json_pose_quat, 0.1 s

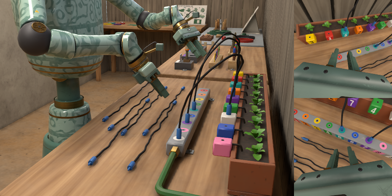R 464 -187 105, 56 23 -80, 55 -83 14, 28. L 540 122 191, 65 -29 -70, -45 -89 -5, 28. Base. Camera 746 -1316 439, -28 92 -29, 96 29 0
{"right": {"position": [0.464, -0.187, 0.105], "rotation": [0.025, -0.902, -0.294, -0.316], "gripper": 0.028}, "left": {"position": [0.540, 0.122, 0.191], "rotation": [0.065, 0.895, -0.222, 0.382], "gripper": 0.028}, "base": [0.000, 0.000, 0.000]}

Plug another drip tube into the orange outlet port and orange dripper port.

{"right": {"position": [0.448, -0.194, 0.110], "rotation": [-0.004, -0.903, -0.342, -0.262]}, "left": {"position": [0.514, 0.134, 0.198], "rotation": [0.037, 0.902, -0.278, 0.328]}}
